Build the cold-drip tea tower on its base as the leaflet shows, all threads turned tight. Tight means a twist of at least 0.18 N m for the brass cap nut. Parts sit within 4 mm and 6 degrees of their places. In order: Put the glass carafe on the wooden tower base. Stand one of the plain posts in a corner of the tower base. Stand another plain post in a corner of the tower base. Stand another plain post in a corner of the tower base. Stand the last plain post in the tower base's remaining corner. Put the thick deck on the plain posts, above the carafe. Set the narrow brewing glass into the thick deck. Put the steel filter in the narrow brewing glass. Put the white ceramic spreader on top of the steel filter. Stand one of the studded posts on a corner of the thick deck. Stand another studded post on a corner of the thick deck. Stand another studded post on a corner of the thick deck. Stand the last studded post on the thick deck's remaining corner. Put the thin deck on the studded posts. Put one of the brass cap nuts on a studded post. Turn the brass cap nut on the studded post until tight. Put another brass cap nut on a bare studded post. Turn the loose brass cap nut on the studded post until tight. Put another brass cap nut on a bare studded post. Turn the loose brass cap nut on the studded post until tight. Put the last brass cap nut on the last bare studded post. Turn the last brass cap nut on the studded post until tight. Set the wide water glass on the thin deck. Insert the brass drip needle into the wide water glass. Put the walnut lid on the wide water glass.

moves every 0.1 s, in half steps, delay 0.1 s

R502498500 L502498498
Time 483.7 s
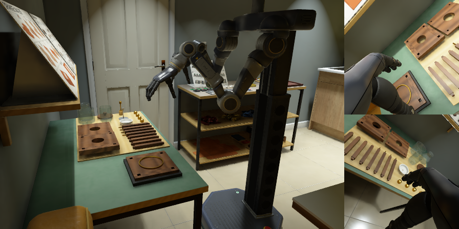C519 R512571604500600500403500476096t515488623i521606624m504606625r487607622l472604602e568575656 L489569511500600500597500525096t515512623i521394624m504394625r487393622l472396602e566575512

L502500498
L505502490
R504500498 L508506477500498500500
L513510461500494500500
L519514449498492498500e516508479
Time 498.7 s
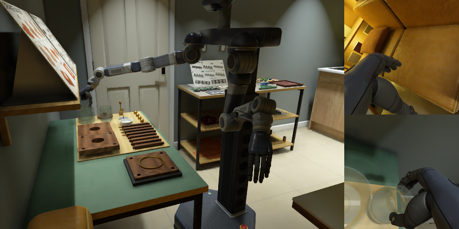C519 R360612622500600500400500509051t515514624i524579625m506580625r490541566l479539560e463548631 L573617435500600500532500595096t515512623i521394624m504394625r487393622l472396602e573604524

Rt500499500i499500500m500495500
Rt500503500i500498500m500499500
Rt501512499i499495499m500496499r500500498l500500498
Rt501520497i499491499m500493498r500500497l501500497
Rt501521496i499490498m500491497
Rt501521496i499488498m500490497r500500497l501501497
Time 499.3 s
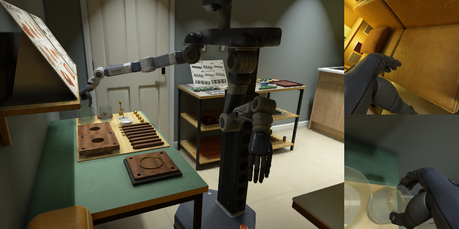C519 R360612622500600500400500509047t515515624i523578625m506577625r490540564l479539558e463548631 L573617435500600500532500595096t515512623i521394624m504394625r487393622l472396602e573604524

Rr500500497
Rl500500498
Rr500500497l500500498
R504484500
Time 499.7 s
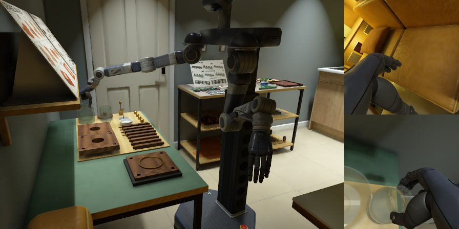C519 R360612622500600500400500509046t515516624i524578625m506576625r491540560l479540554e463548631 L573617435500600500532500595096t515512623i521394624m504394625r487393622l472396602e573604524

R510466501r500501497l500501498
R516446503
R519434508e509466539
R519426508r499501498l500501498
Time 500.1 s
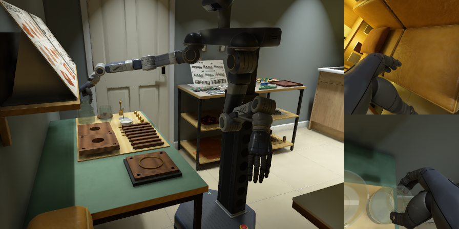C519 R362602622500600500400500509046t515516624i524578625m506576625r491541558l479541552e465543638 L573616435500600500532500595096t515512623i521394624m504394625r487393622l472396602e573604524

R520426506
R522426500
R527426494498496500500
R538436477498488500500
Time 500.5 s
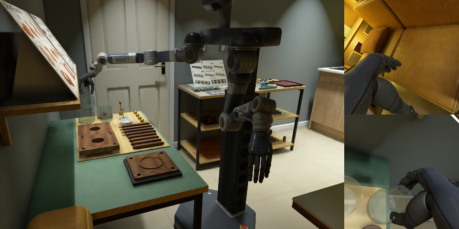C519 R366588623500600500400500509046t515516624i524578625m506576625r490542556l478541551e467538644 L573617435500600500532500595096t515512623i521394624m504394625r487393622l472396602e573604524

R552454452500480498500e521480532
R562470431500472498500e521484530
R567484420500468500500e516494524
R570492414500466500500
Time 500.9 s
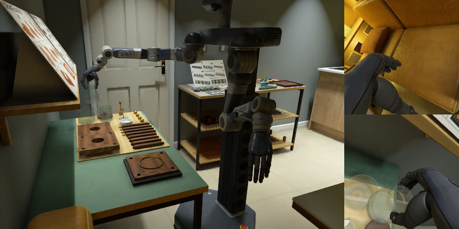C519 R379579609500600500401500489046t515516624i524578625m506576625r490542556l478541551e473534653 L573617435500600500532500595096t515512623i521394624m504394625r487393622l472396602e573604524

R570494412500466498500
R568496414500466498500e502506502
R566498411498466500500e498504498
R566500411498466500500e497508494
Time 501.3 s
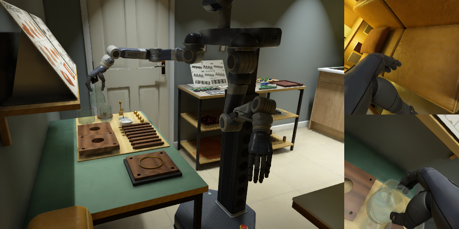C519 R392579593500600501406500467046t515516624i524578625m506576625r490542556l478541551e474535654 L573617435500600500532500595096t515512623i521394624m504394625r487393622l472396602e573604523

R568502414500464500500e493508489 Le500498500
R568506414500466500500e489510485
R566508413500466498500e486510481
R564508413498466498500e480508472
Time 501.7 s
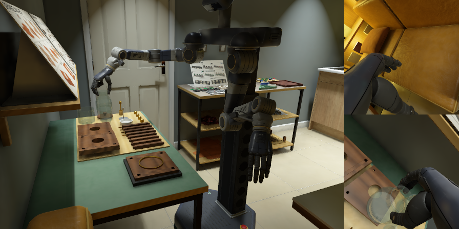C519 R406580573500600500418500443046t515516624i524578625m506576625r490542556l478541551e473536653 L573616435500600500532500595096t515512623i521394624m504394625r487393622l472396602e573603524

R564512411498466500500e479510468
R562514413500466500500e479514466
R562518413500466500500e476514458
R562518413498466500500e476510456
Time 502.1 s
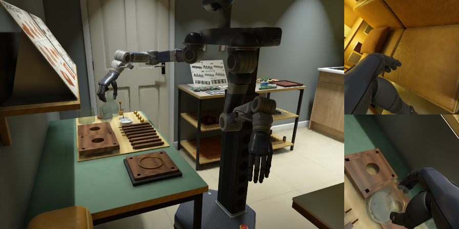C519 R419584554500600501435501424046t515516624i524578625m506576625r490542556l478541551e469539646 L573617435500600500532500595096t515512623i521394624m504394625r487393622l472396602e573604524

R564518413498468500500t503521497r500501500
R562518415500468500500
R562518415500466500500e477514440
R562518415500466500500e479510438
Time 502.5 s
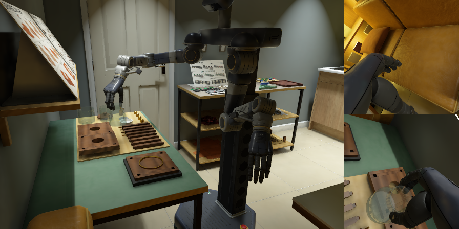C519 R433588534500600500457500410046t516516625i524578625m506576625r490543556l478541551e463542635 L573617435500600500532500595096t515512623i521394624m504394625r487393622l472396602e573604524

R562518413498466500500e482512432
R562518413498468500500e485514424
R562516415500468500500t501521496e489512423
R564514415500466500500e493512419
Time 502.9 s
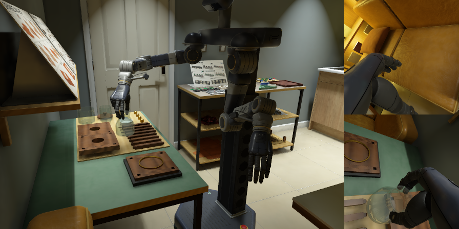C519 R446593515500600500481500402046t516515625i524578625m506576625r490543556l478541551e459544620 L573617435500600500532500595096t515512623i521394624m504394625r487393622l472396602e573604524

R564510415498466502500e497510417
R566508415498466502500e502506412
R566504415498466500500e508504410
R568500418498468500500
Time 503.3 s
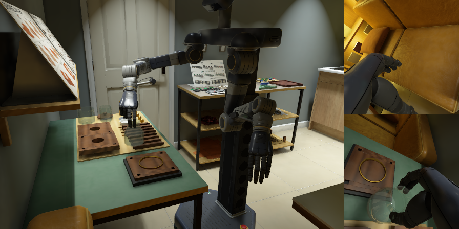C519 R460596495500600500508500400046t516516625i524578625m506576625r490543556l478541551e458546601 L573617435500600500532500595096t515512623i521394624m504394625r487393622l472396602e573604524

R568496418500468500500
R565498421500468500500
R561500427498470500500e532496412
R549508446498476500500
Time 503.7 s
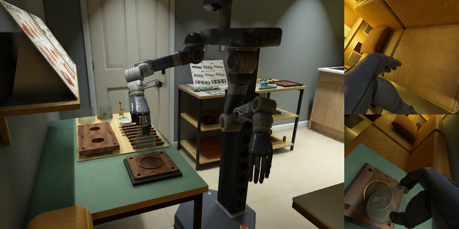C519 R474596477500600501532501405046t516516625i524578625m506576625r490543556l478541551e463547580 L573617434500600500532500595096t515512623i521394624m504394625r487393622l472396602e573604524

R527520470498486502500
R511522489
R504510500
hold
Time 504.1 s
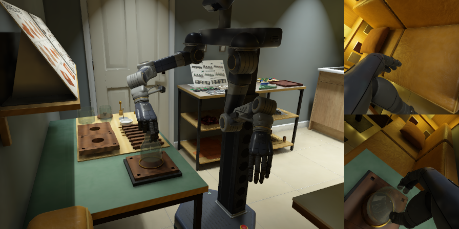C519 R480600470500600500541500409046t516516625i524578625m506576625r490543556l478541551e468548570 L573617434500600500532500595096t515512623i521394624m504394625r487393622l472396602e573604524

hold
hold
Rt500521496i499489499m500491498
hold
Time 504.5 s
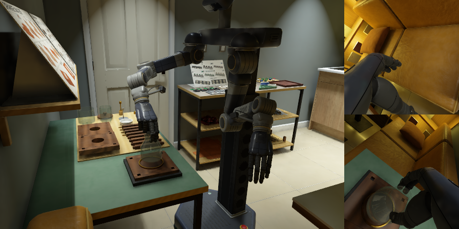C519 R479600470500600500541500409046t515516625i524578625m506576625r490543556l478541551e468548571 L573617434500600500532500595096t515512623i521394624m504394625r487393622l472396602e573604524

R499498506
hold
hold
hold
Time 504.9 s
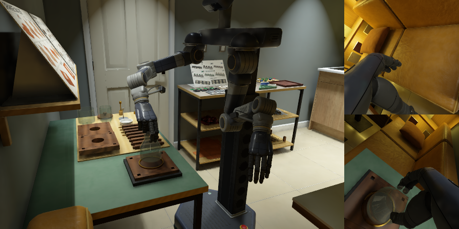C519 R479600471500600500540500409046t514516624i524578626m506577625r490543556l478541551e468548571 L573617434500600500532500595096t515512623i521394624m504394625r487393622l472396602e573604524

R500506502502500498500
R500516500502500496500
R500520500
R500518502500500498500
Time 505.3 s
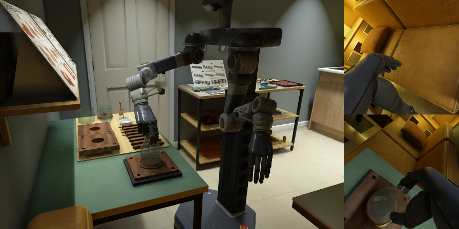C519 R479603471501600501541500409046t514516624i524578626m506577625r490543556l478541551e468549570 L573617434500600500532500595096t515512623i521394624m504394625r487393622l472396602e573604524

R500514502
R502510502t503521496i499489498
hold
R502500504
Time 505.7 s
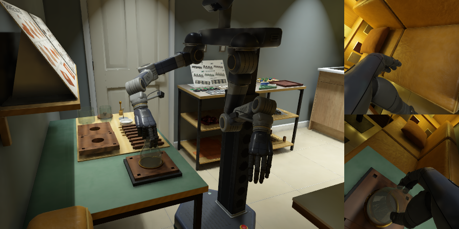C519 R479606470502600501541500409046t514516624i524578626m506577625r490543556l478541551e469551570 L573617434500600500532500595096t515512623i521394624m504394625r487393622l472396602e573604524

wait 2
R502500502t502516498i499492499m500493499
Rt501505500i500497500m500497500
Rt500499500i500501500m500501500
Rt500498500i500502500m500502500
Rt500497500i500503500m500503500
Rt500496500i500504500m500504500
Rt500490500i500511500m500511500r500500503l500500503
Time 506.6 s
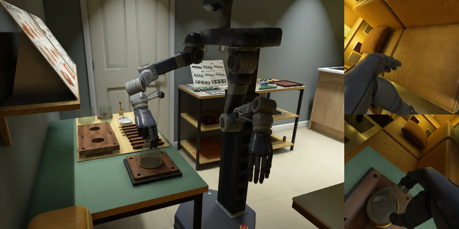C519 R479607470502600501541500409053t514512625i524581626m506579626r490543556l478541551e469552570 L573617434500600500532500595096t515512623i521394624m504394625r487393622l472396602e573604524

Ri500509500m500510500r500499504l500499503
Rr500498507l501498506
Rl500499503
Rt501500500r500501503l500500503
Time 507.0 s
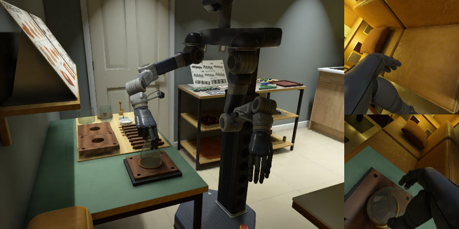C519 R479607470502600501541500409072t514503625i524590626m506590626r490541563l478540556e469552570 L573617434500600500532500595096t515512623i521394624m504394625r487393622l472396602e573604524

R500486504r500500502l500500502
R502472504r500500502
R502464502
R502460502r500499501l501500501
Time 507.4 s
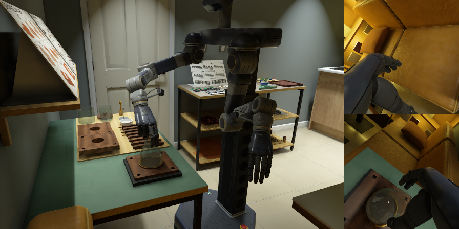C519 R479603471502600501541500409071t515503625i524590626m506590626r490541565l478540558e469550570 L573617434500600500532500595096t515512623i521394624m504394625r487393622l472396602e573604524

R500464502e494476499
R500474502
R502486502l500499501
R502494504
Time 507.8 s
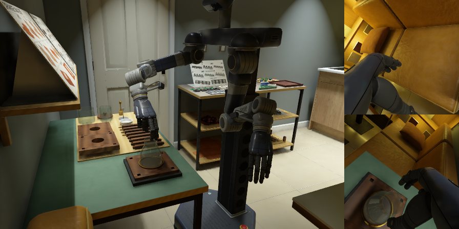C519 R479597470502600501541500409071t515503625i524590626m506590626r490540566l479540559e468546570 L573617434500600500532500595096t515512623i521394624m504394625r487393622l472396602e573604524

hold
R500498502
hold
R499498506t500503500i500497500m500496500
R492498521500500498500t500511500i500489500m500488500
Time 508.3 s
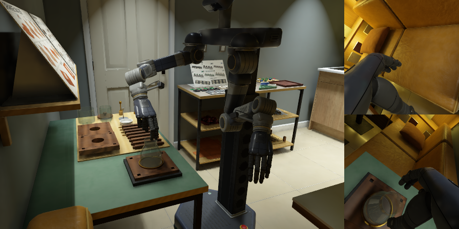C519 R479596471502600501541500409071t515503625i524590626m506590626r490540566l479539560e468546570 L573617434500600500532500595096t515512623i521394624m504394625r487393622l472396602e573604524

R484498541502502496500m500488500
R472498562503502492500t500510500i500489500m500488500
R465498581503502490500t500510500i500488500m500488500
R460504591505502488500t500509500i500492500m500494500e477514576
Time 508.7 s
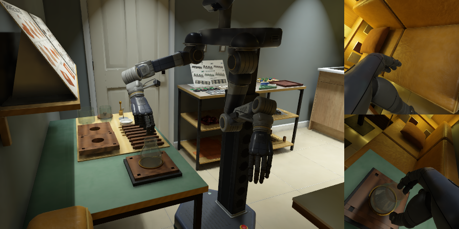C519 R474596481506600503539500408045t515515625i524577626m506575626r490540566l479539560e464548577 L573617434500600500532500595096t515512623i521394624m504394625r487393622l472396602e573604524

R460514593505502488500t500509500i499493500m500495500e483516577
R460528591505502488500t500504499i499495499m500496499e492526572
R462542585505502488500t501515496i499490498m500490497r500501498l500501498e500532566
R467558577505502490500t500501500i500499500m500499500r500500501l500501500e505534553
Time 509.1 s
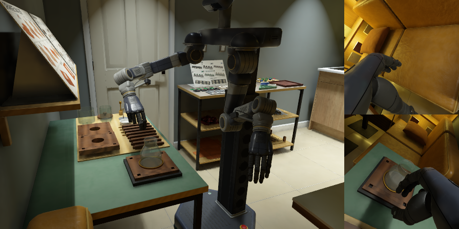C519 R466601501515599505538500407027t515525624i523567625m506567625r490540566l479539560e461552595 L573617435500600500532500595096t515512623i521394624m504394625r487393622l472396602e573604524

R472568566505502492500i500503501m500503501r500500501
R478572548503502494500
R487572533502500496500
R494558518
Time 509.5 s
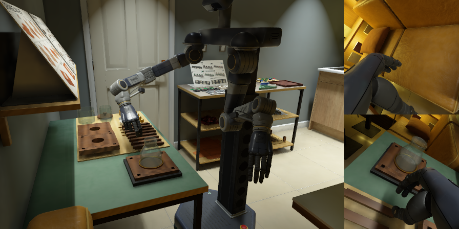C519 R460616514520598507536500407026t515526624i523568626m506568625r490540566l478540560e463561605 L573617435500600500532500595096t515512623i521394624m504394625r487393622l472396602e573604524

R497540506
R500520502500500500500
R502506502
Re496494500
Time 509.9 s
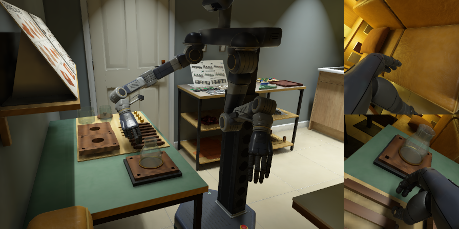C519 R459623515521597508537500407027t515526625i523568626m506568625r490540566l478540560e465566604 L573617434500600500532500595096t515512623i521394624m504394625r487393622l472396602e573604524

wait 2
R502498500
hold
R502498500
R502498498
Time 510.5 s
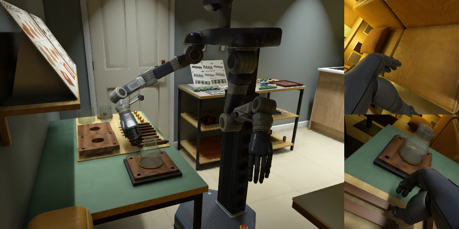C519 R459623515521597508537500407027t515526625i523568626m506568625r490540566l478540560e465565604 L573617435500600500532500595096t515512623i521394624m504394625r487393622l472396602e573604524

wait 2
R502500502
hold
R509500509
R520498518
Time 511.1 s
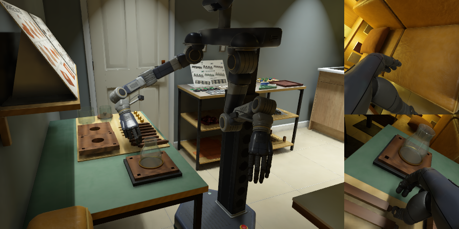C519 R459624515521597508537500407027t515526625i523568626m506568625r490540566l478540560e465565604 L573617435500600500532500595096t515512623i521394624m504394625r487393622l472396602e573604524

R526498524
R526500526
R520500520
hold
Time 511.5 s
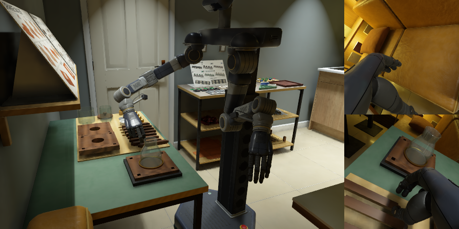C519 R464624519521597508537500407027t515526625i523568626m506568625r490540566l478540560e466567610 L573617435500600500532500595096t515512623i521394624m504394625r487393622l472396602e573604524

hold
hold
R491492513
R478486526
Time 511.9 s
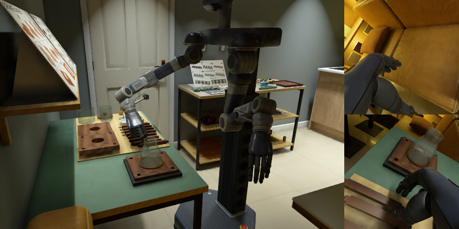C519 R465624520521597508537500407027t515526625i523568626m506568625r490540566l478540560e467567611 L573617434500600500532500595096t515512623i521394624m504394625r487393622l472396602e573604524

R464478541e494484524
R457476550e494482528
R455488550e498488524
R460504545e501496516
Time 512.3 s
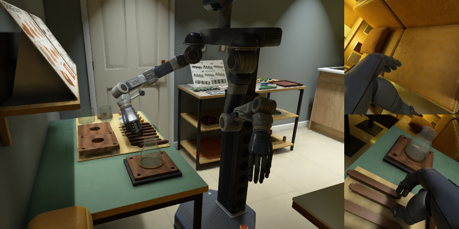C519 R458620528521597508537500407027t515526625i523568626m506568625r490540566l478540560e466565617 L573617435500600500532500595096t515512623i521394624m504394625r487393622l472396602e573604524

R475518528
R491524513
R500516504
R502506500
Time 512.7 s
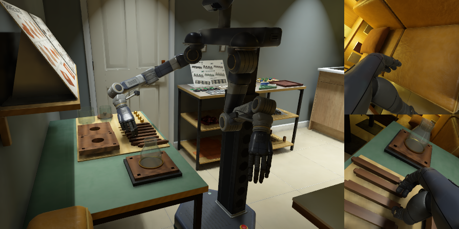C519 R452623534521597508537499407027t515526625i523568626m506568625r490540566l478540560e467565619 L573617435500600500532500595096t515512623i521394624m504394625r487393622l472396602e573604524

hold
hold
R502508500
R502520500
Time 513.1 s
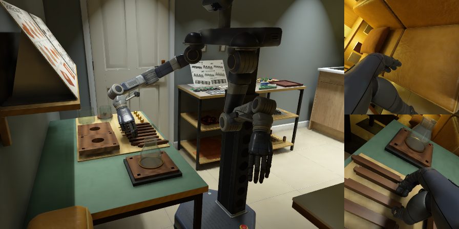C519 R452624534521597508537500407027t515526625i523568626m506568625r490540566l478540560e467566619 L573617435500600500532500595096t515512623i521394624m504394625r487393622l472396602e573604524

R502524500
R502522502
R502518502
R502516500
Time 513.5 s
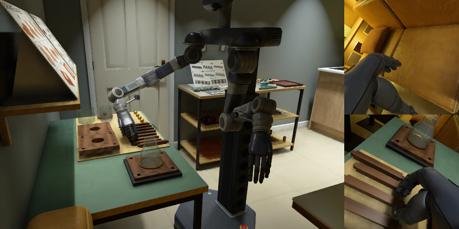C519 R452629534521597508537500407027t515526625i523568626m506568625r490540566l478540560e468568618 L573617435500600500532500595096t515512623i521394624m504394625r487393622l472396602e573604524

R502510500
R502508500502500500500
Rm500503501
hold
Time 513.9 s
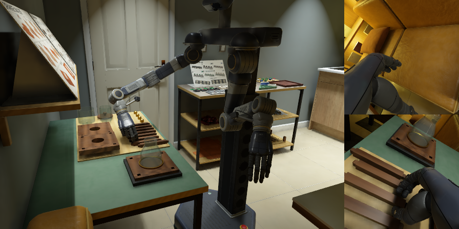C519 R452630534521597508536499407026t515526625i523568626m506565624r490540566l478540560e468569617 L573617435500600500532500595096t515512623i521394624m504394625r487393622l472396602e573604524

Rm500505502
Rt500505500i500495500m500499502
Rt500506500i500494500m500498501
Rt500506500i500493500m500496501
Rt500505500i500493500m500495500
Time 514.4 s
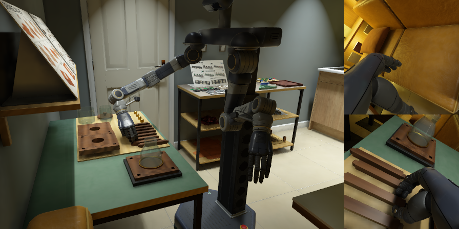C519 R452630534521597507536499407019t515529625i523564626m507564625r490540566l478540560e468569617 L573617435500600500532500595096t515512623i521394624m504394625r487393622l472396602e573604524

Rt500500499i500493499m500498500
Rt500506498i500497498
Rt501515495i499495497m499497498r500500497l501500498
Rt502524492i499492497m499494497
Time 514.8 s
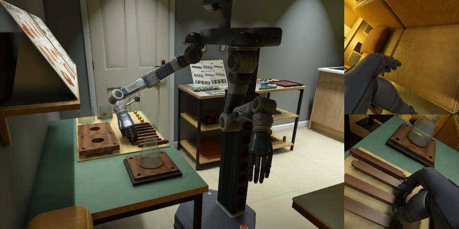C519 R452630534521597508536499407015t515529625i524559626m507560625r490540566l478540560e468569617 L573617435500600500532500595096t515512623i521394624m504394625r487393622l472396602e573604524

Ri498490497m499492497r500500497l501500497
Rr500500497
Rm499491496r500500497l500500498
Rr500500497l500500498
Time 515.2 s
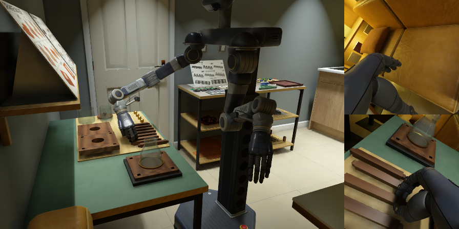C519 R452630534521597508536499407012t515533624i523560625m506560625r490540563l479540557e468569617 L573617435500600500532500595096t515512623i521394624m504394625r487393622l472396602e573604524

Rr500500497l500500498
R502502502
R502484502r500501497l500501498
R502462500502500502500e489480511
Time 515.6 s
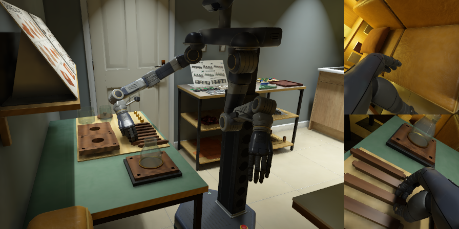C519 R452630534521597508537499407012t515532624i523560625m506560625r490540559l479540554e468569617 L573617435500600500532500595096t515512623i521394624m504394625r487393622l472396602e573604524

R503442492497500512500t502515496i499492498m500495498l500501498e486472519
R504432482492500519500t502514496i499494498m501494498r499501499l500501498e490474521
R506438474490500527500t501512496m500491496e494478518
R507452470487500531500t500511496r500501499e497484516
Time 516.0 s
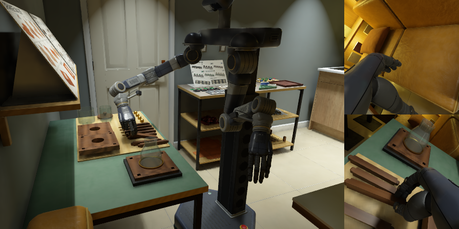C519 R452619532513599506537500407010t516535624i523557625m506562626r490541557l478541552e466564621 L573617435500600500532500595096t515512623i521394624m504394625r487393622l472396602e573604523

R507460468485500533500e497488514
R505464468485500533500
R505466466487500535500t499511496i500497499r500501499
R507468466487500535500
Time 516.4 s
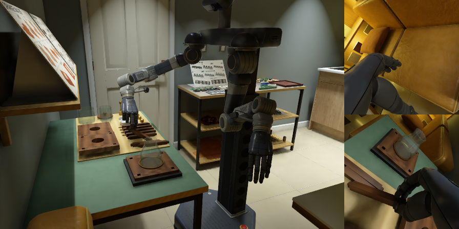C519 R452610525489599496537500407009t517535624i523557625m506562625r490542556l478542551e465561624 L573617435500600500532500595096t515512623i521394624m504394625r487393622l472396602e573604524

R507468468485500533500
R507468468485500533500t499512496m500490496
R505470468487500535500t499513496m500489495
R507472466487498535500i500498499
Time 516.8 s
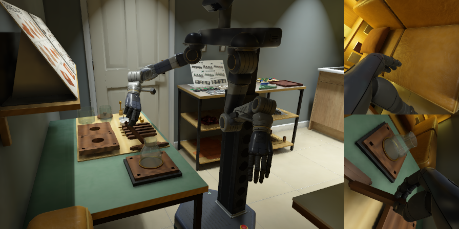C519 R451603517463592486536500407008t516535623i523555624m506562625r490543556l478542551e465559624 L573617435500600500532500595096t515512623i521394624m504394625r487393622l472396602e573604523

R507474466485498535500t498513496m500488495
R505474468485500535500e505516484
R505474468485500535500
R505476466485500535500
